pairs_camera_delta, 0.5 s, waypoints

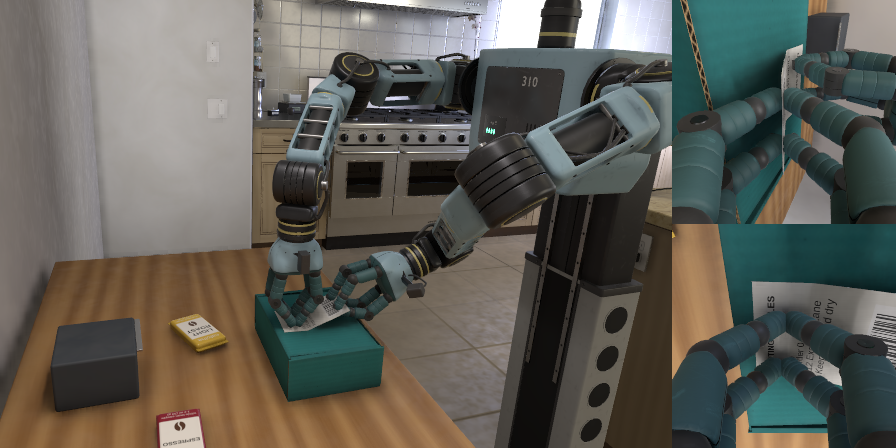R -71 148 878, -6 95 29, 93 -5 35, 0, tips 19 -4 131, 19 7 131, -19 3 131, -19 -8 130. L 4 132 904, -88 44 -17, -35 -85 -40, 0, tips 19 5 130, 19 -7 130, -19 -6 130, -19 6 130. Base. Camera 484, 5 -96 -29

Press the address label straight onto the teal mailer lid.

R: position x=+0 y=+8 z=+3 rotation rx=-0.2 ry=-0.1 rz=-0.3 thumb thumb_x=+0 thumb_y=+9 thumb_z=-4 index index_x=+0 index_y=-16 index_z=-7 middle middle_x=+0 middle_y=-12 middle_z=-6 ring ring_x=+0 ring_y=+12 ring_z=-6 | L: position x=-1 y=-1 z=+0 rotation rx=+0.1 ry=+0.0 rz=-0.1 grip=+2 thumb thumb_x=+0 thumb_y=+5 thumb_z=+0 index index_x=+0 index_y=-4 index_z=+0 middle middle_x=+0 middle_y=-4 middle_z=+0 ring ring_x=+0 ring_y=+5 ring_z=+0 | base forward=+0 left=+0 turn_left=+0.0
